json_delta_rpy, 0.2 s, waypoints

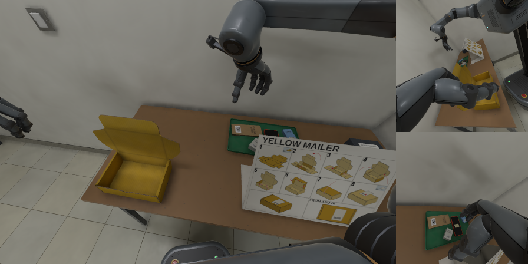R 531 -215 1089, 0 0 -100, 51 -86 0, 78, tips 17 0 124, 28 94 125, 6 94 125, -17 94 121. L 434 432 1086, 1 -16 -99, -14 98 -16, 33, tips 89 -17 100, 25 -63 125, 6 -71 126, -13 -51 118. Base. Head -7 49. Camera 128 -9 1377, 66 -8 -75, -12 -99 0

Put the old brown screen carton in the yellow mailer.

{"right": {"position": {"x": 0.4, "y": 0.0, "z": 0.4}, "rotation": {"roll": 0.1, "pitch": -0.1, "yaw": -0.4}, "grip": 0.80, "index": {"index_x": -0.3, "index_y": -0.9, "index_z": 0.2}, "middle": {"middle_x": 0.0, "middle_y": 0.1, "middle_z": 0.0}, "ring": {"ring_x": 0.3, "ring_y": 0.1, "ring_z": 0.0}}, "left": {"position": {"x": 0.4, "y": -0.9, "z": 0.9}, "rotation": {"roll": 0.0, "pitch": 0.0, "yaw": -0.5}, "thumb": {"thumb_x": 0.1, "thumb_y": 0.1, "thumb_z": 0.7}, "index": {"index_x": 0.5, "index_y": -0.3, "index_z": -0.3}, "middle": {"middle_x": 0.0, "middle_y": -0.7, "middle_z": 0.5}, "ring": {"ring_x": -0.2, "ring_y": -0.2, "ring_z": 0.0}}, "base": {"forward": 0.0, "left": 0.0, "turn_left": 0.8}}
